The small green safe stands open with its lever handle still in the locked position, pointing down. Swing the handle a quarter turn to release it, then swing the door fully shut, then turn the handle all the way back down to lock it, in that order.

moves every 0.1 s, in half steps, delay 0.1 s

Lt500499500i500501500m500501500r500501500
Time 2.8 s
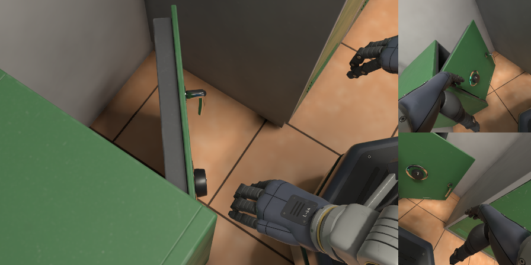C569 R586680344500600500417500556096t515488623i521606624m504606625r487607622l472604602e681656317 L536673287500600500583500444096t515512623i521394624m504394625r487393622l472396602e606664231

L495506511498504502500t500491501i500509501m500509500r500509500l500507504
L486516525495510507500t500489501i500513501m500512500r500512500l500509505
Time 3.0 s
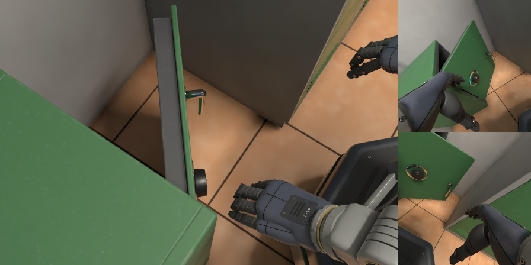C569 R586680344500600500417500556096t515488623i521606624m504606625r487607622l472604602e681656317 L536673287500600500583500444096t515511623i521396625m504394625r487394622l472396602e606664231

L478528546491518513500t500485501i500514501m500512500r500512500l501509504
L472536565489526517500t500487500i500512500m500512500r500512500l501510504
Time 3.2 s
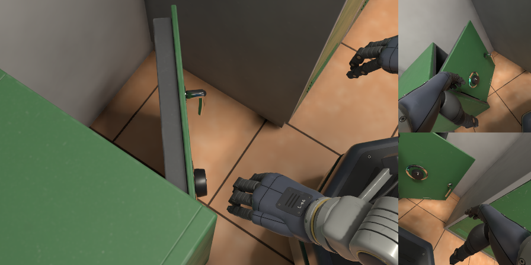C569 R586680344500600500417500556096t515488623i521606624m504606625r487607622l472604602e681656317 L534675291497600497580501440083t515503624i521405625m504403625r487403622l472403606e604665231

L469540581486532521500t500487500i500512500m500512500r500512500l501508503
L470542591484534528500t500487500i500511500m500512500r500512500l500510502
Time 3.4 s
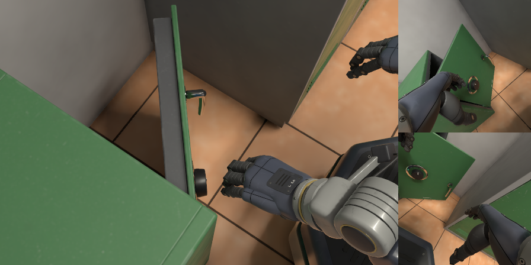C569 R586680344500600500417500556096t515488623i521606624m504606625r487607622l472604602e680656317 L530679298489599493572503431068t515494624i521413626m504410625r488410622l473408608e600667233

L473542597487534531500t500494500i500505500m500510500r500510500l500506501
L475540599487536533500t500496500i500505500m500505500r500505500
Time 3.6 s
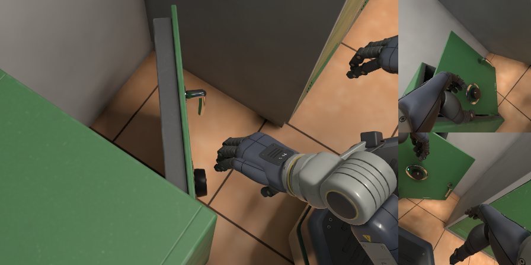C569 R586680345500600500417500556096t515488623i521606624m504606625r487607622l472604602e680656317 L526684309478597489562506422053t515487624i521420626m504418625r488417622l473415610e594669236

L477538600487536535500t500502500i500501500m500500499r500503500l500504499
L479536600487536537500t500492499i500506499m500502499
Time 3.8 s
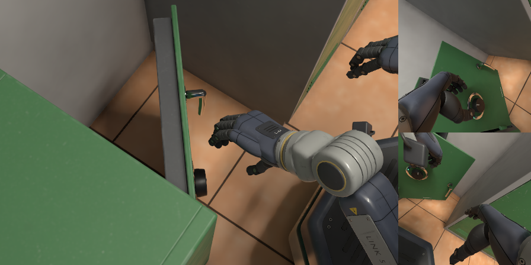C569 R586680345500600500417500556096t515488623i521606624m504606625r487607622l472604602e681656317 L523688319464593488550508414049t515486624i521421626m504421625r488421622l473416610e589670239

L483534600489536537500t500498500i500501500m500502500l500501500
L487532598489536537500t500492499i500505499m500503500l500501500
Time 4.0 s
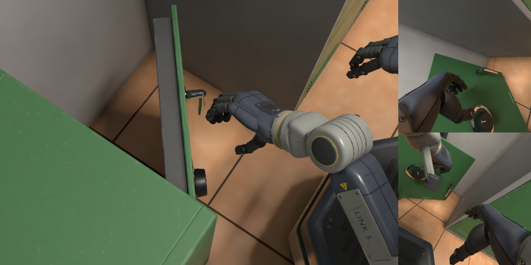C569 R586681345500600500417500556096t515488623i521606624m504606625r487607622l472604602e681656317 L520692330450586489537510408045t515483624i521424625m504421625r488422622l473420609e585671243

L489530595487536537500t500502500i500498500m500501500
L490528593487536537500
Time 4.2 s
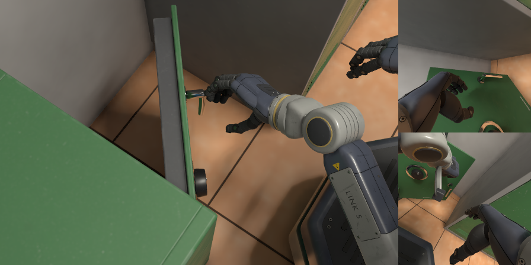C569 R586681345500600500417500556096t515488623i521606624m504606625r487607622l472604602e681656317 L518695341438578493523509403041t515481624i521425625m504423625r488422622l473419609e581671247

L494524585489534535500m500500501
L497520573491530531500
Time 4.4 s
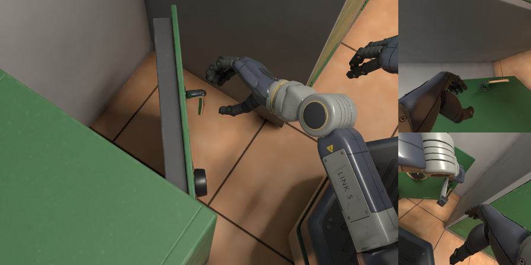C569 R586681345500600500417500556096t515488623i521606624m504606625r487607622l472604602e681656317 L517698351427568498509506401044t515483624i521423625m504423625r488422622l473420609e577671252

L499516556492524525500
L500512540493518517500
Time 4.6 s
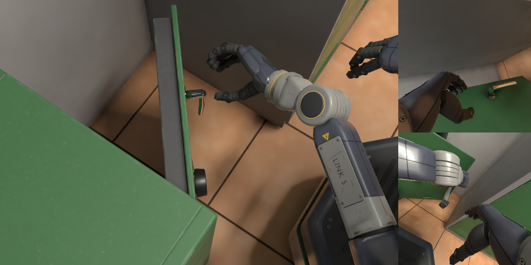C569 R586681345500600500417500556096t515488623i521606624m504606625r487607622l472604602e681656317 L516700359420560503498503400046t515483624i521423625m504423626r488422622l473420609e574671256

L500506522497510510500
L501502508500504504500
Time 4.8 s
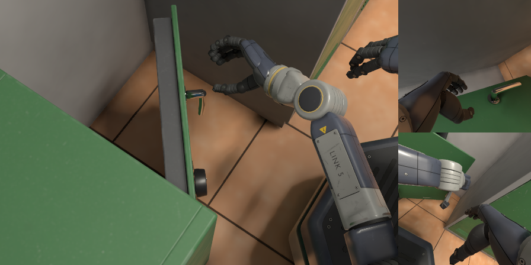C569 R586681345500600500417500556096t515488623i521606624m504606625r487607622l472604602e681656317 L516701363417556506492500400046t515484624i521423625m504423626r488422622l473420609e573671258

L500500500
hold
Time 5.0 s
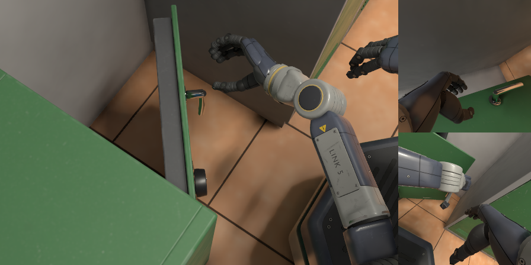C569 R586681345500600500417500556096t515488623i521606624m504606625r487607622l472604602e681656317 L516701364417555507491500400046t515484624i521423625m504423626r488422622l473420609e572671259

L500498498500500500500
hold
hold
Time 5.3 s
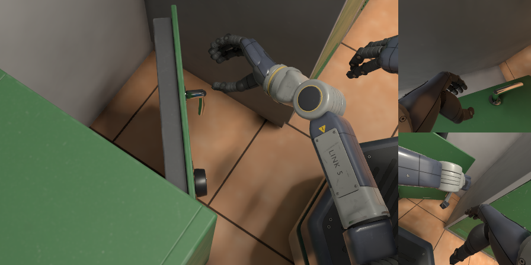C569 R586681345500600500417500556096t515488623i521606624m504606625r487607622l472604602e681656317 L516701364417555507491500400046t515484624i521423625m504423626r488422622l473420609e572671259

R502506498e500508500 L500506498e500508500
R502518498e500520500 L500518498e500520500
R500530500e500532500 L502532500e500532500
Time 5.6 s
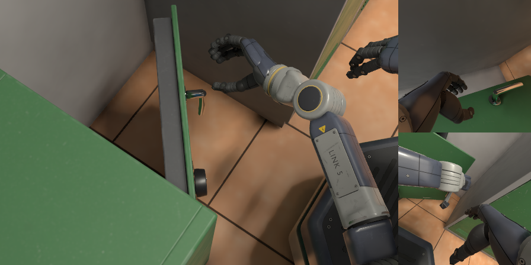C569 R586681345500600500417500556096t515488623i521606624m504606625r487607622l472604602e681656317 L516702363417555507491500400046t515484624i521423625m504423626r488422622l473420609e572671259

R500540500e502536500 L502540500e500538500
R500550500e506536497 L500548500e500540500
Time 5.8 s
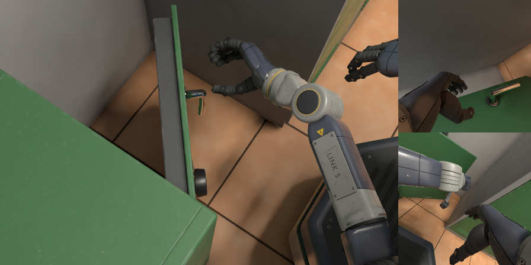C569 R586685344500600500417500556096t515488623i521606624m504606625r487607622l472604602e681660317 L516705363417555507491500400046t515484624i521423625m504423626r488422622l473420609e572674259

R500550500e506536497 L500548498e500540500
R500540500e502540500 L500540500e500540500
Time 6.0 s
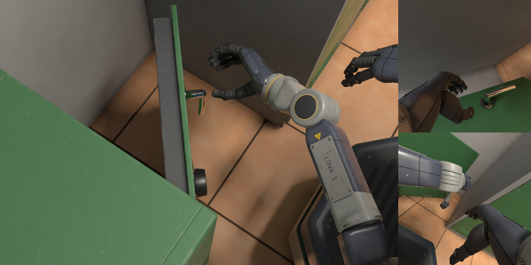C569 R586690345500600500417500556096t515488623i521606624m504606625r487607622l472604602e681663317 L516711363417555507491500400046t515484624i521423625m504423626r488422622l473420609e572679259

R502536498e500542500 L500536500e500540500
R500538498e500542500 L500538500e500542500
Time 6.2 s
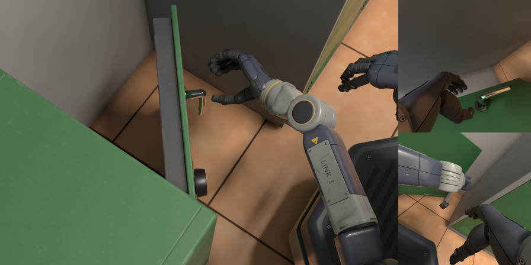C569 R586695345500600500417500556096t515488623i521606624m504606625r487607622l472604602e681668316 L516716363417555507491500400046t515484624i521423625m504423626r488422622l473420609e572683259

R500540500e500542500 L500540500e500542500
R500540500e500542500 L500540500e500542500
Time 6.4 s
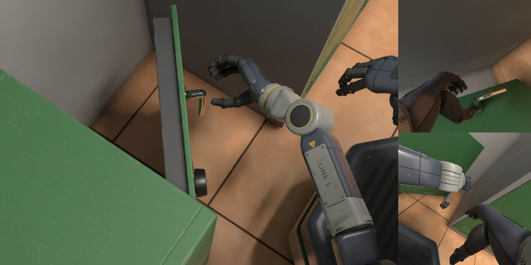C569 R586699344500600500417500556096t515488623i521606624m504606625r487607622l472604602e681672316 L516720363417555507491500400046t515484624i521423625m504423626r488422622l473420609e572688259

R500540500e500542500 L500538500e500542500
R500540500e500540500 L502540498e500542500
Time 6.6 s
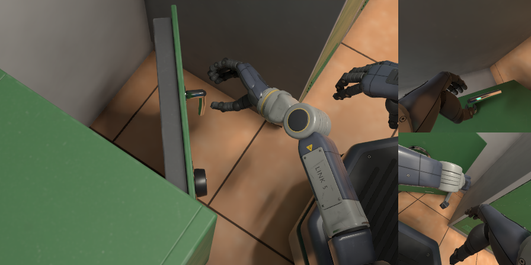C569 R586704345500600500417500556096t515488623i521606624m504606625r487607622l472604602e681677316 L516725364417555507491500400046t515484624i521423625m504423626r488422622l473420609e572692259

R502538500e500540500 L502538498e500540500
R502538498e500540500 L500538500e500540500
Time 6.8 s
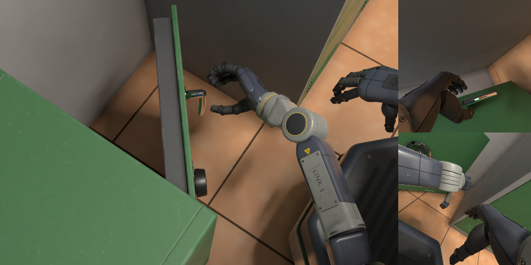C569 R586708345500600500417500556096t515488623i521606624m504606625r487607622l472604602e681681316 L516729363417555507491500400046t515484624i521423625m504423626r488422622l473420609e572697259

R500538498e500540500 L500538500e500540500
R500538500e500540500 L500538500e500540500
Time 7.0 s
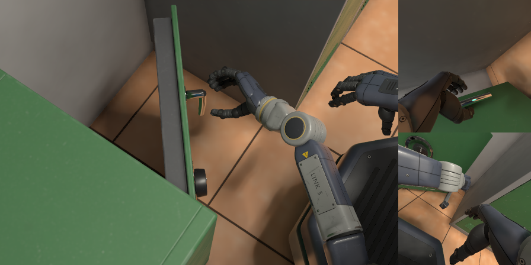C569 R586713345500600500417500556096t515488623i521606624m504606625r487607622l472604602e681686316 L516733363417555507491500400046t515484624i521423625m504423626r488422622l473420609e572701259

R500534500e498542502 L500534500e500540500
R500526500e494544503 L500524500e500540500
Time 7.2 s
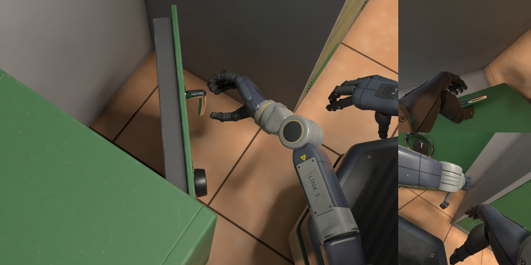C569 R586717345500600500417500556096t515488623i521606624m504606625r487607622l472604602e681690316 L516738363417555507491500400046t515484624i521423625m504423626r488422622l473420609e572706259

R500512500e494528503 L500510500e500524500
hold
